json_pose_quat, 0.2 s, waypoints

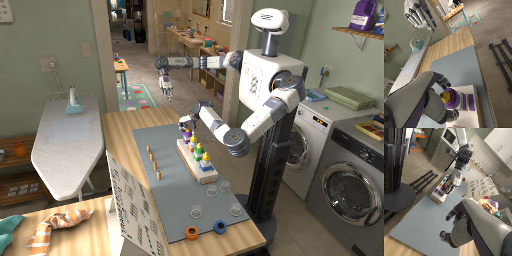R 450 -386 227, 0 1 -100, 0 100 1, 16, tips 15 25 124, 15 69 126, 6 43 74, -10 40 66, -22 39 59. L 411 -129 122, -1 1 -100, -45 89 1, 58, tips 15 -10 125, 24 -83 125, 6 -83 125, -10 -40 66, -22 -39 59. Base. Camera 850 1027 866, -32 -80 -50, -94 35 4
{"right": {"position": [0.450, -0.386, 0.227], "rotation": [0.002, -0.001, 1.000, 0.003], "gripper": 0.016, "thumb": [0.015, 0.025, 0.124], "index": [0.015, 0.069, 0.126], "middle": [0.006, 0.043, 0.074], "ring": [-0.010, 0.040, 0.066], "little": [-0.022, 0.039, 0.059]}, "left": {"position": [0.411, -0.129, 0.122], "rotation": [0.005, 0.234, -0.972, -0.004], "gripper": 0.058, "thumb": [0.015, -0.010, 0.125], "index": [0.024, -0.083, 0.125], "middle": [0.006, -0.083, 0.125], "ring": [-0.010, -0.040, 0.066], "little": [-0.022, -0.039, 0.059]}, "base": [0.000, 0.000, 0.000]}

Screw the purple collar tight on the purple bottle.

{"right": {"rotation": [0.002, -0.001, 1.000, 0.002], "index": [0.015, 0.068, 0.126], "little": [-0.021, 0.039, 0.058]}, "left": {"position": [0.411, -0.130, 0.122], "rotation": [0.000, 0.454, -0.891, -0.001], "index": [0.024, -0.084, 0.125], "middle": [0.006, -0.084, 0.125], "little": [-0.021, -0.039, 0.059]}}
